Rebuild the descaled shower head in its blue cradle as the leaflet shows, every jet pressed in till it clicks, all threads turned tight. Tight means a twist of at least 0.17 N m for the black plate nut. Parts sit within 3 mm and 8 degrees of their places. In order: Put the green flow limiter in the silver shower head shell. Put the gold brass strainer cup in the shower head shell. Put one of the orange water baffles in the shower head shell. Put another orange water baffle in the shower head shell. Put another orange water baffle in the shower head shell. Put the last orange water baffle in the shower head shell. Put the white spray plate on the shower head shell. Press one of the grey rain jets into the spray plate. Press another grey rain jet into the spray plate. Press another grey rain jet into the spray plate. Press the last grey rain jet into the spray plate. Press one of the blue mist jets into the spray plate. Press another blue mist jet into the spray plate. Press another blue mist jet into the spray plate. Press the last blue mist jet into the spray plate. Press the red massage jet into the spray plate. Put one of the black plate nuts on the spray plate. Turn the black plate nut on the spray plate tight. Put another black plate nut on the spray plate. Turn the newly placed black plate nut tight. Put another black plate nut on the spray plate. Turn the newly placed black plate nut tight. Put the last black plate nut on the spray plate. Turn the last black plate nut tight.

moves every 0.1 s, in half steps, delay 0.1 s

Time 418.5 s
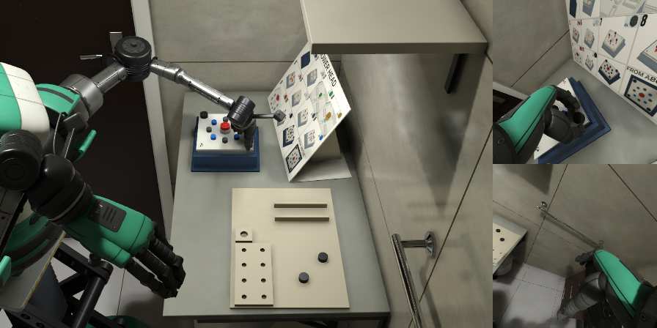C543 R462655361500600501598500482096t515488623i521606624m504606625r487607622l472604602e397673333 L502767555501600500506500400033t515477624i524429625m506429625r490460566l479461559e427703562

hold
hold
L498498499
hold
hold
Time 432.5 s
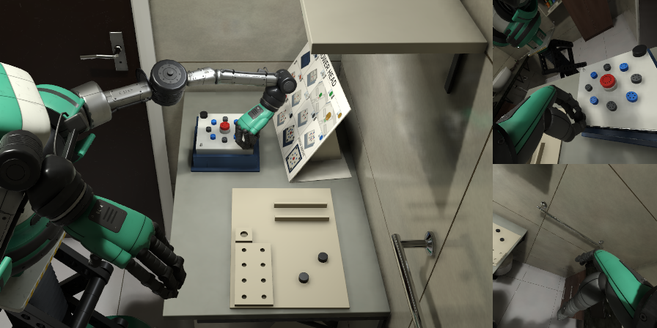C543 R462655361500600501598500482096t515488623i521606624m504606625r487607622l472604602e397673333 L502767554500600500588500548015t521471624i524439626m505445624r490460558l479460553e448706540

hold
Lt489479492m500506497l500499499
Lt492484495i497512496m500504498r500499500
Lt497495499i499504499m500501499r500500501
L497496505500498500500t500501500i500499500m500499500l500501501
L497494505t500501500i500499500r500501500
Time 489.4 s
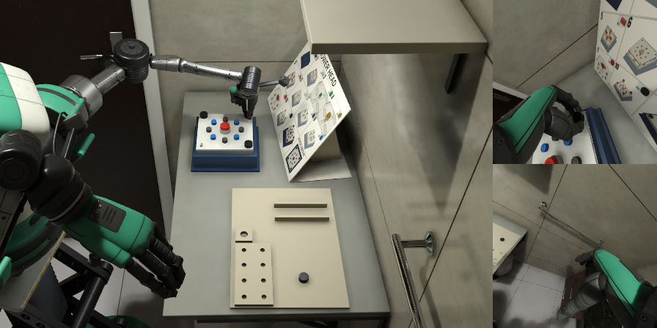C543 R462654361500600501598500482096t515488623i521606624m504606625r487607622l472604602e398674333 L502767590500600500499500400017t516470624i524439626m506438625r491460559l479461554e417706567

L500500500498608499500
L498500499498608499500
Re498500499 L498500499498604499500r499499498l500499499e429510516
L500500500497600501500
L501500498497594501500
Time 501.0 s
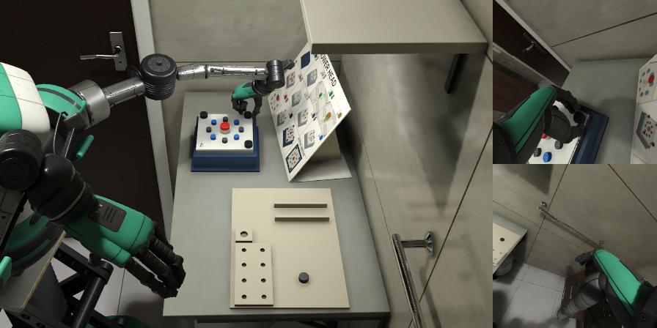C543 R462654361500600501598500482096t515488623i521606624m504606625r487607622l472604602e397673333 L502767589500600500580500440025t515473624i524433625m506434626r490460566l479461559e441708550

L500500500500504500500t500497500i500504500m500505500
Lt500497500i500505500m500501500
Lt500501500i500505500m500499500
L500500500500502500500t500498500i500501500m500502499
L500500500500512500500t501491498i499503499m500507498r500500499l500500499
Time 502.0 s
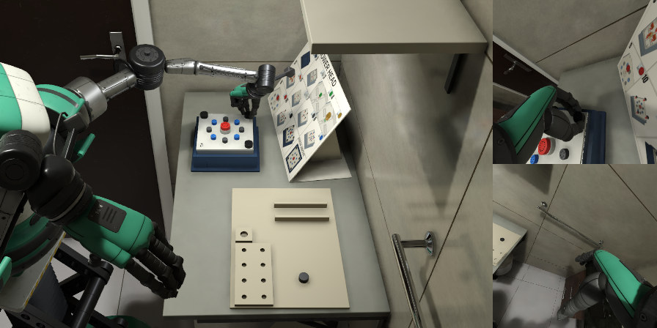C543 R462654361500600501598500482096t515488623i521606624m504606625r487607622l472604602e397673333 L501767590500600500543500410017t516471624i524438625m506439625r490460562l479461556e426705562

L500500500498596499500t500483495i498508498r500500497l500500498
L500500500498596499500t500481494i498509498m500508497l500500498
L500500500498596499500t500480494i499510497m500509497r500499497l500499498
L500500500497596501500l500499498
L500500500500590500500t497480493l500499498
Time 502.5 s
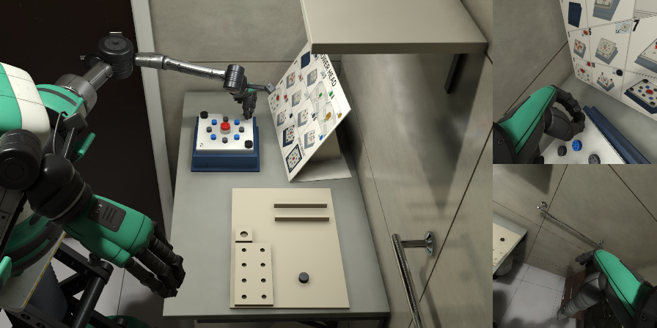C543 R462654361500600501598500482096t515488623i521606624m504606625r487607622l472604602e398673333 L501767590500600500457500410017t519470624i524437626m506440625r490460558l479460553e404706572

L500500500500574500500t494481493r500499499
L500500500498552499500
L503500499498526499500
Lt493481493i498512496m500505497r499499499l500499499
hold
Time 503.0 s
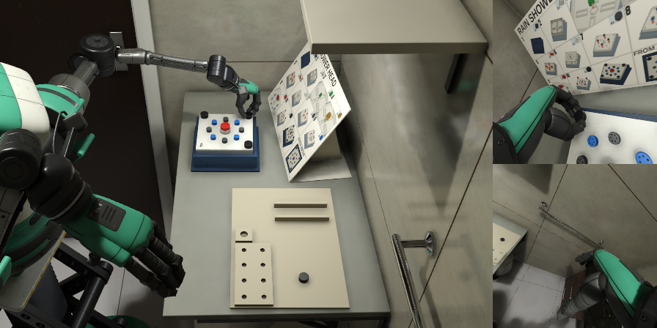C543 R462654361500600500598500482096t515488623i521606624m504606625r487607622l472604602e398673333 L501767590500600500420500440016t520470624i524437626m506442625r490459557l478459551e397706573

hold
L503498495t495488497i499507498m500503499
L504496493t499498500i500501500m500501500
L504494493500498500500t500501500i500499500m500499500
L504494493500490500500t501501500i500499500m500498500
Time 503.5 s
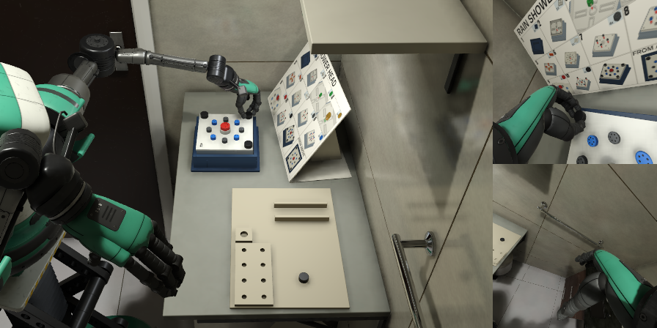C543 R462654361500600500598500482096t515488623i521606624m504606625r487607622l472604602e398673333 L501767590500600500420500440018t519471625i524436626m506441625r490458556l478458551e397706573

L503496495500456500500t500502500i500498500m500498500
L503496495500420500500t500502500i500498500m500498500
L504498497500400500500t499507500i500493500m501490500r501501502l501502502
L503498499503396499500t497507500i500493500m501487499r500502506l500501503
L499498502503396499500t497505500m501489499r500501506l501502506e593492469
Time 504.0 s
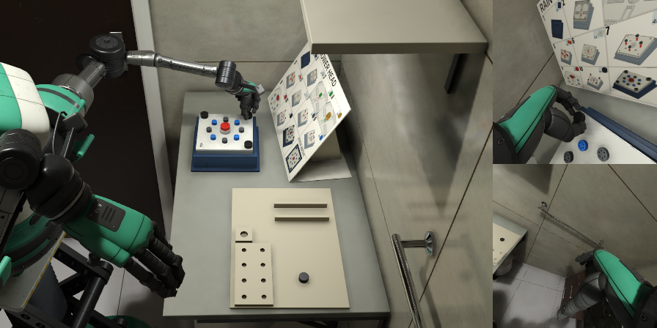C543 R462654361500600500598500482096t515488623i521606624m504606625r487607622l472604602e397673333 L502767589501600499466499406030t519476625i524430626m506432625r490459557l478459552e410706570

L499498502502402501500t497502500m500496500
L499500502502434501500m500501501r500500502l500500502
L498510499503472502500r500500502l500500502
L498508499502492501500m500501500r500500502
Lr500500502
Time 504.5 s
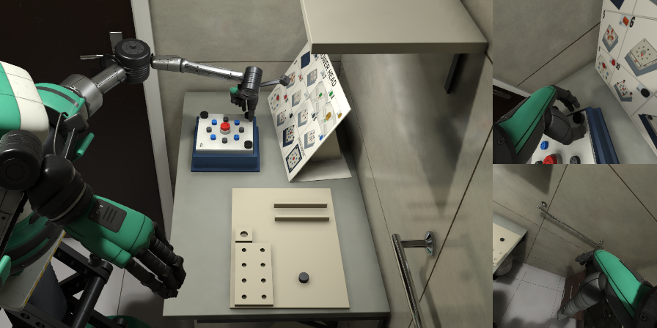C543 R462655361500600501598500482096t515488623i521606624m504606625r487607622l472604602e397673333 L502768589501600500522500403038t516480625i524427626m506427626r490460564l478461557e423705564

L499502502500498500500r500500502l500500502
Lt499500500
hold
hold
L500498500t500495500i499507499m500505500
L500496500500502500500
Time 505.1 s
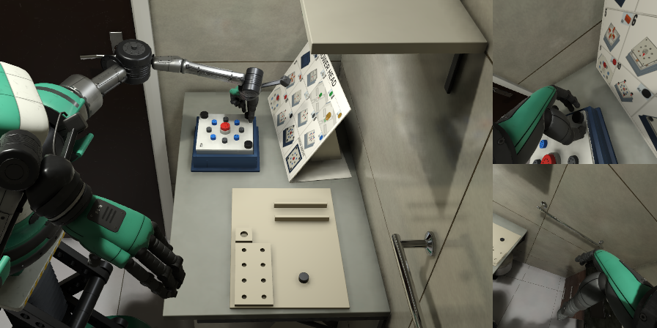C543 R462654361500600501598500482096t515488623i521606624m504606625r487607622l472604602e397673333 L502768589501600500523500403036t515479624i524428626m506428625r490460566l478461560e423705564

L499496502500504500500t500495500i500507500m500505500
Lt500495500i500505500m500505500
L498498499500502500500t500496500i500505500m500505500
L501498498500502500500t500495500i500506500m500505500
L500498500500502500500t499500500i500501500m500505500
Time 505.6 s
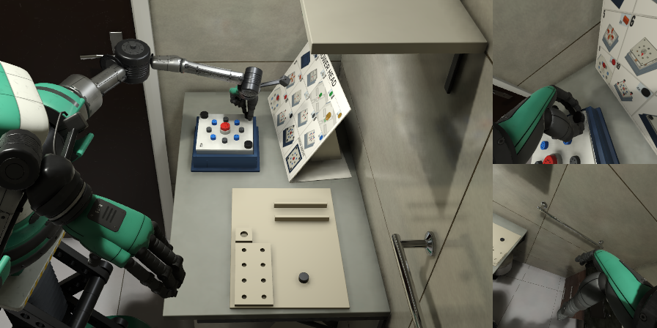C543 R462654361500600501598500482096t515488623i521606624m504606625r487607622l472604602e397673333 L502767589501600500521500402021t515472625i524437626m506436625r490460566l478461560e422705565

L500498500500504500500t500501500m500505500
Lt501490497i499505498m500503498r500500499l501500499
L501500498500502500500t502482495i499509497m500505497r500500497l501500497
L501500498500502500500t502481494i499510497m500506496
L500498500500508500500r500500497l501500497
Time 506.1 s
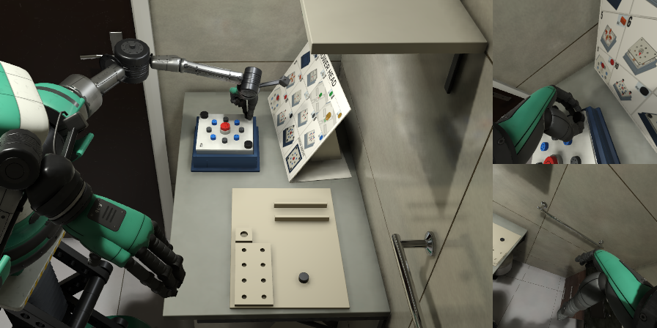C543 R462654361500600501598500482096t515488623i521606624m504606625r487607622l472604602e397673333 L502767589500600500519500402017t515470624i524438625m506437625r490460563l479461557e422705565

L500498500500532500500t501484495m499507497r500500497l501500498
L500498500500558500500l500500498
L500498500500572500500t501483495i498510497m500508497r500500497l500500498
L499498502500574500500t500484495m500507497l500500498
L500498500498574499500t498482494m500507497r500499497l500499498
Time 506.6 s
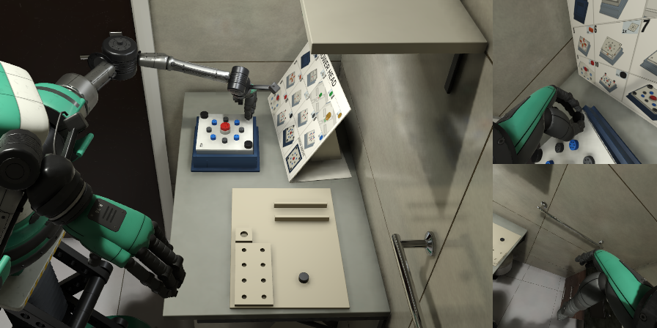C543 R462654361500600501598500482096t515488623i521606624m504606625r487607622l472604602e397673333 L502767589500600500470500405016t520470624i524439625m506439624r490460559l479461554e409705570

L501500498498574499500t496479493i497511496m500508497l500499498e442508514
L498500499500574500500t494478492i497512496m500510496r500499498
L497500501500570500500i498511496r500499498l500499499
L496498503500544500500t492481493m500512495l500499499
Lt492483494i499506498m500513494r499499499
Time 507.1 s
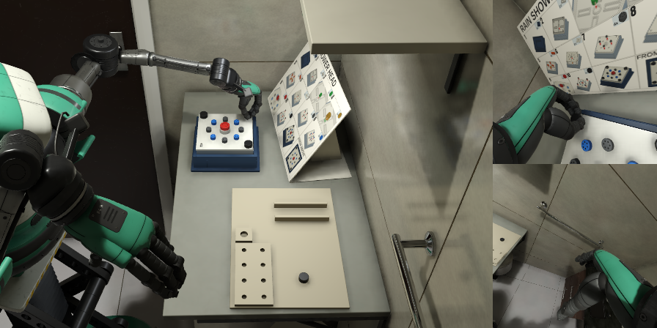C543 R462654361500600501598500482096t515488623i521606624m504606625r487607622l472604602e398673334 L503767588500600501421501438009t521465623i523445623m506437625r490458556l478459551e398706573

hold
Lt491484494i499503499m500514494r500499499
hold
Lt489484493
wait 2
Lt488484493m500514493
hold
Lt491485494i500503499
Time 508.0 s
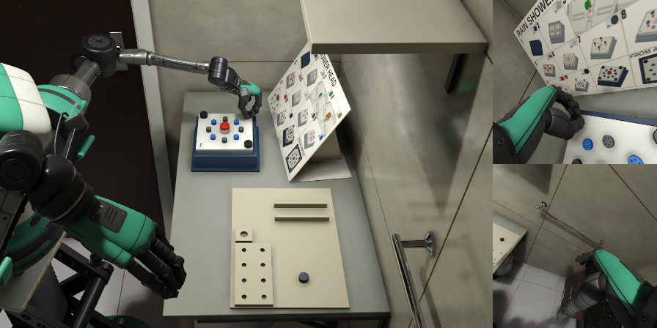C543 R462655361500600501598500482096t515488623i521606624m504606625r487607622l472604602e398673333 L503767588501600500421501439009t520465623i523445624m506437625r490457556l478459551e398706573

Lt494493497i500501499m500507497
L491498509499498502500t500500499i500499500m499500500
L491496509499496502500t500501500m500499500
L492494507t499501500i499499500m500499500
L494496506500470500500t498501500i499499499m500499499
L495498504500428500500t499502500i499499499m500498499
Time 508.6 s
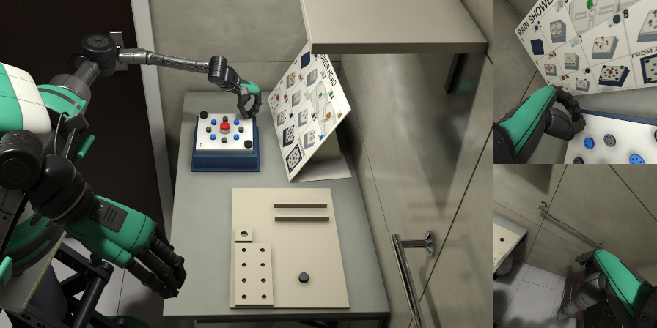C543 R462654361500600501598500482096t515488623i521606624m504606625r487607622l472604602e398673334 L502767589501600500426500433017t521468623i523439625m506434626r490457556l478459551e398706573

L496498503500402500500t496508501i500492500m500493500r500502503l501502502
L498500503502394501500t495509501i500490501m500494500r500502506l501502505
L499500502502396501500t496506501i500490501m500498500r500501504l501502505
L501500498502396501500t497502500i500496500r499499505l500501503
L499500497502422501500i501500500r500500505l500500502
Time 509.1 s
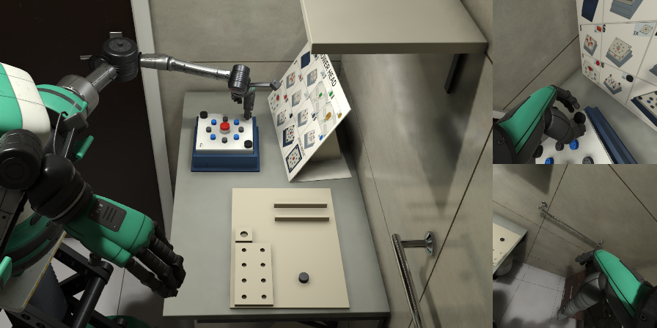C543 R462654361500600500598500482096t515488623i521606624m504606625r487607622l472604602e398673334 L501767590501600500510500400033t516477624i523428625m506429625r490459561l479461556e418707567

L500500496502464501500l500500502
Lm501500500r500501503
L500498500499500502500l500500502
hold
hold
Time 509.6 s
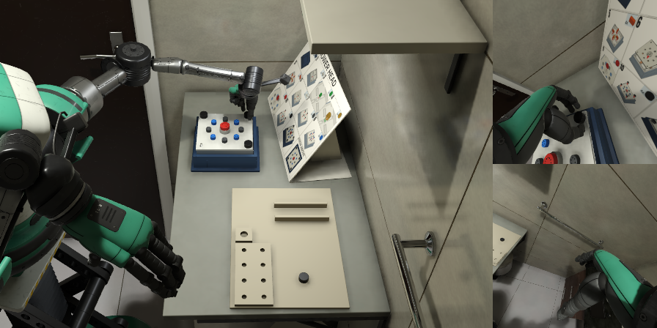C543 R462654361500600500598500482096t515488623i521606624m504606625r487607622l472604602e398673333 L501766589500600500525500403032t515476624i524429625m507430625r490460566l478461559e423707564

hold
hold
L498502499t500498500i500503500m500503500
L498504499500502500500t500496500i500504500m500505500
L499504502i500505500
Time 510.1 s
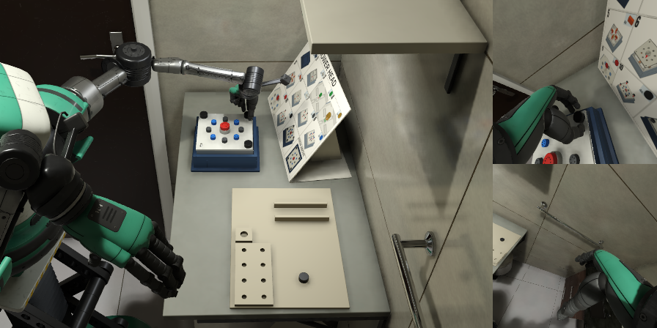C543 R462654361500600501598500482096t515488623i521606624m504606625r487607622l472604602e398673333 L501767589500600500525500403028t515475624i524432625m507432625r490460566l478461559e423707564

L499502502500502500500t500496500i500505500m500505500
L500500500500504500500t500497500i500505500m500505500
Lt500497500i500505500m500505500
Lt499500500i499500500m500501500
L501500498500508500500t500491498i499504499m499504498r500500499l501500499
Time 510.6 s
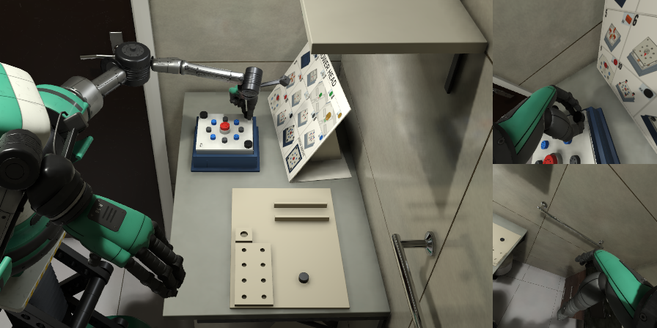C543 R462654361500600500598500482096t515488623i521606624m504606625r487607622l472604602e398673334 L501767589500600500523500403020t515472624i524437626m507437626r490460566l478461559e422707565

L501500498498534499500t501482494i498508497m499508496r500500497l501499497
L500500500498560499500t502477492i498512496m499512495
L499498502500572500500m500511495r500500497l501500497
L499498502500574500500t501478492i498512496m500511496r500500497l500500498
L500498500498574499500t498478492m500509496l500500498
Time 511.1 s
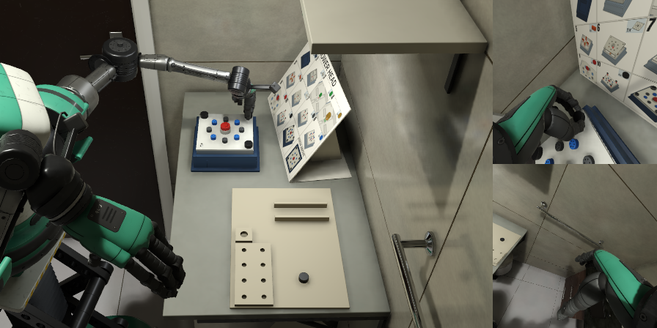C543 R462654361500600501598500482096t515488623i521606624m504606625r487607622l472604602e398673333 L501768589500600500473500404016t520469624i523437625m506440624r490460562l479460555e410706570

L500498500498576499500t495478492r500500497l500499498
L500498500498576499500e447498514
L500498500500570500500t491478492i499513495m501506497r500499497l500499498
L503498499501546498500
Lt489479492i499515495m501504498r500499498l500499498
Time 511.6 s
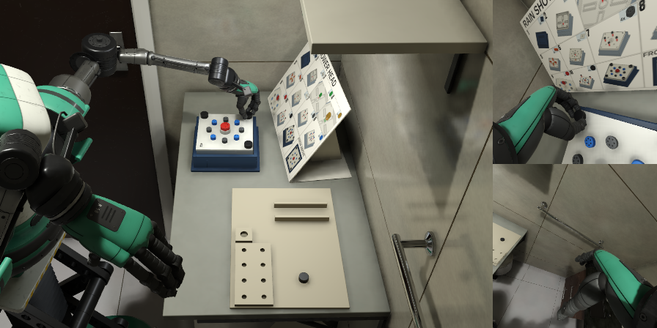C543 R462654361500600500598500482096t515488623i521606624m504606625r487607622l472604602e398674334 L501767590500600500423500436014t518469624i523435625m506443623r490459558l478459552e397705573

hold
Lt494479492m500502499r500499498
Lt500485495i499511497m500501500r500499499
L506496490t508501501i499503499m500499500r500500501
Lt510510503i500498500m500498500
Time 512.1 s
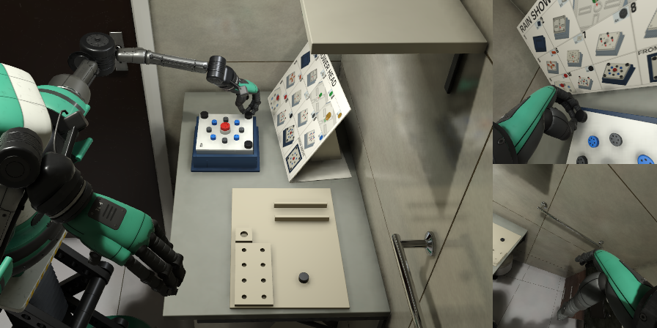C543 R462654361500600500598500482096t515488623i521606624m504606625r487607622l472604602e398674334 L501767591501600501422501437005t506461621i524437625m506444623r490458557l478458551e397705573

L506494490497498501500t510509503i500497500m500497500
L508494490499490502500t509507502i500497500m500497500
L507496492500454500500t505503501i500497500m500498500
L503500495500418500500t503505500i500494500m500493500r500501501l500501501
L502500497500398500500t501506500i500497500m500490501r500500503l500501503
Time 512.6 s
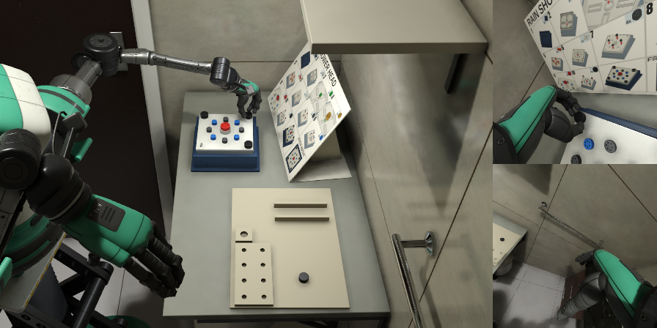C543 R462654361500600500598500482096t515488623i521606624m504606625r487607622l472604602e398674334 L502766589501600499445500417024t516473624i524431625m506437623r490459558l478459551e403706572

L500500500502394501500t499505500m500489501r500500504l500501503
L499500502504392502500t499502500m500494501r500500503l501501506
L499500502504400502500m500499501
L498500499502436501500r500500502
L498498499502474501500l500500502
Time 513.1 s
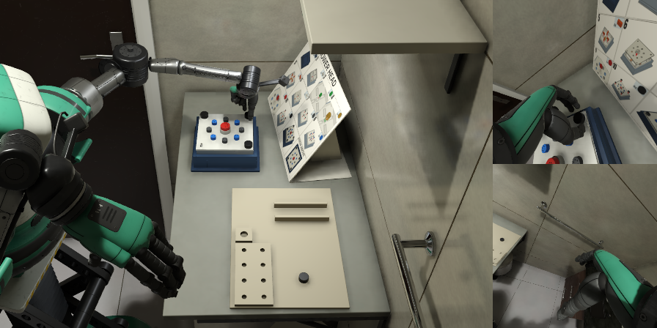C543 R462655361500600500598500482096t515488623i521606624m504606625r487607622l472604602e398674334 L502767589501600499524499403033t516477624i524429625m506429625r490459562l479460558e423709564

L497498501r500500502
Lr500500502
Ll500501501
Lr500500502
hold
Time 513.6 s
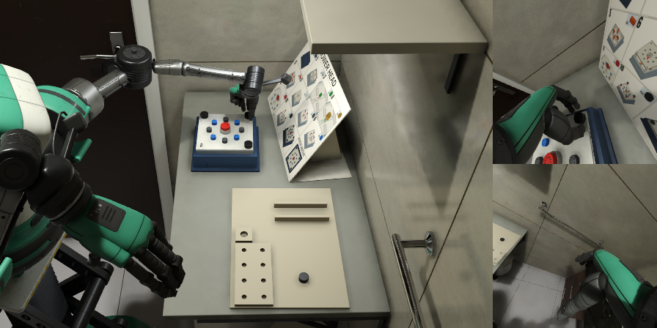C543 R462654361500600501598500482096t515488623i521606624m504606625r487607622l472604602e398674334 L502766589500600500527500404033t516477624i524429625m506429625r491459565l478461560e423709564

L499500502
hold
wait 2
L500504500t499496500i500505500m500505500
L498506499500502500500
Li500505500m500505500
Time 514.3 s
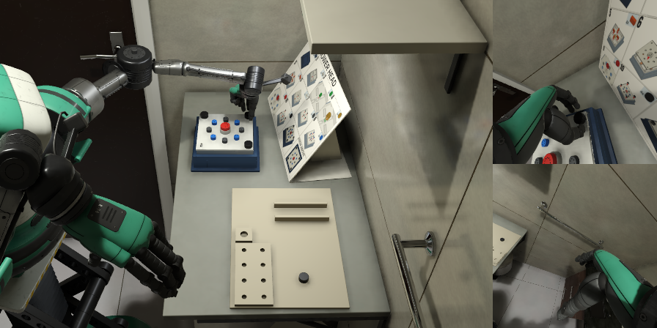C543 R462654361500600501598500482096t515488623i521606624m504606625r487607622l472604602e398674334 L502767589500600500527500404029t515475624i524432625m506432625r491459566l478461560e423710564

L500500500500502500500t500497500i500505500m500505500
L500500500500504500500i500505500m500505500
Lt500497500i500505500m500505500
L500500500500502500500t500501500i500501500m500505500
L500500500500508500500t500499500i500501500m500501500
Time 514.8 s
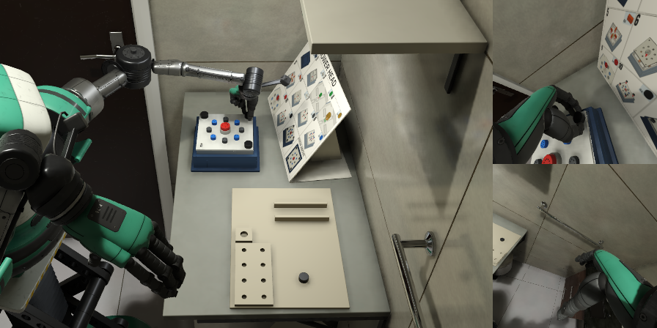C543 R462654361500600501598500482096t515488623i521606624m504606625r487607622l472604602e398674334 L502767589500600500525500403020t515473624i524438626m506438626r491459566l478461560e423709564

L500500500500532500500t501490498i499505498m500504498r500500499l500499498
L501500498500560500500t502481495i498510497m500507496r500500497l501500497
L498498499498572499500t502476492i498513496m500510495l501499497
L500498500498574499500r499500497l501499497
L503498499498576499500t499477492i498514495m499510496r499500497
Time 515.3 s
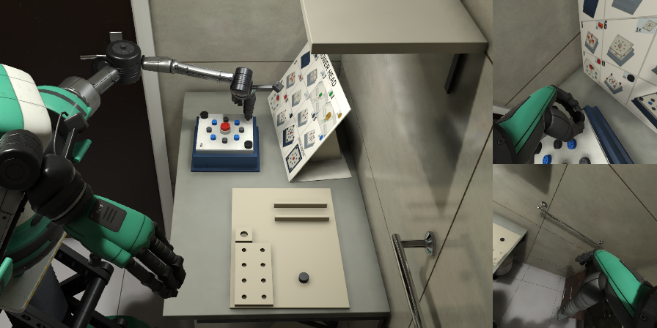C543 R462654361500600501598500482096t515488623i521606624m504606625r487607622l472604602e398674334 L501768589500600500482500402016t518471624i524438626m506441625r491459563l479461557e410707570

L503496499498576499500l500500498
L503498499500576500500t494478493r500500497l500500498
L501498498500572500500t491478492m501507497l500500498e456496510
Re494498499 L502496497498546499500
Lt489478492m501504498r500499497l500499498
